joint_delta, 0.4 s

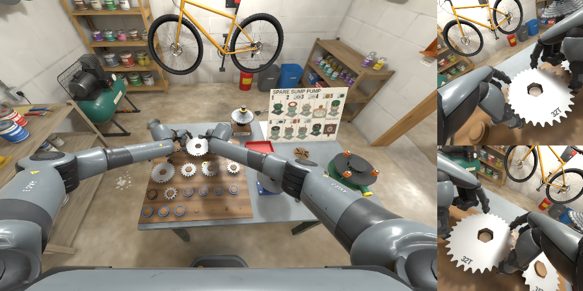R joints 53 12 -70 53 32 -39 66, 681 54 46, -5 24 -97, 100 9 -3, 55, tips 14 -3 123, 28 94 125, 6 44 75, -13 40 67. L joints 53 47 -84 74 45 -23 67, 679 169 47, -2 -25 -97, -100 7 1, 55, tips 15 2 124, 28 -94 125, 6 -44 75, -13 -40 67. Torso joints 797. Base. Head 0 50. Camera 127 0 707, 64 0 -77, 0 -100 0

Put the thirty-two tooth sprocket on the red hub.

R502504504514498490504484t507507502i500498501m500501500r500500501 L504505502512504494500495t502497500i500501500m500500497r500499498 B500500500 E500500
